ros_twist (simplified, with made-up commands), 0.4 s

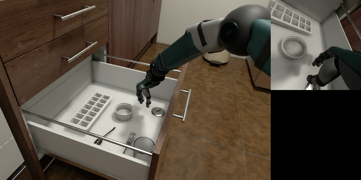R 628 -385 64, -21 3 -98, 87 -45 -20, 36, tips 15 23 124, 21 69 125, 4 79 125. Camera 337 252 625, 39 -72 -58, -86 -51 6

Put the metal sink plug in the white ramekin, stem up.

twist: {linear: {x: 0.000, y: -0.007, z: -0.005}, angular: {x: -0.13, y: -0.01, z: 0.19}}
gripper: {position: 0.010}
thumb: {thumb_x: 0.002, thumb_y: 0.028, thumb_z: -0.006}
index: {index_x: 0.000, index_y: -0.020, index_z: -0.004}
middle: {middle_x: 0.000, middle_y: -0.009, middle_z: -0.001}
